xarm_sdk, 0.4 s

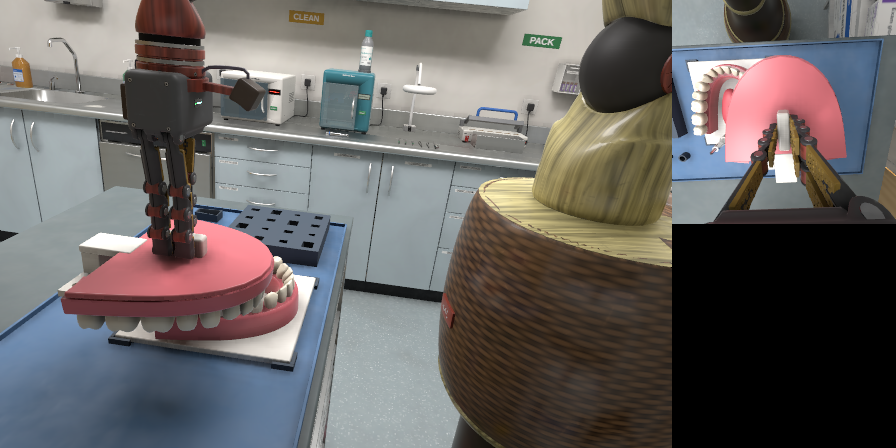R 574 119 190, 0 1 -100, 11 99 1, 17. Base. Camera 415 565 404, -4 -92 -38, -100 0 10
arm.set_servo_cartesian([573.8, 119.1, 190.1, 179.7, 0.0, 173.5])
arm.set_gripper_position(112)
base.move(0.0, 0.0, 0.0)

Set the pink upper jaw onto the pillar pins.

arm.set_servo_cartesian([552.5, 18.8, 190.0, 180.2, -0.2, 173.4])
arm.set_gripper_position(3)
base.move(-0.1, 0.0, 0.0)
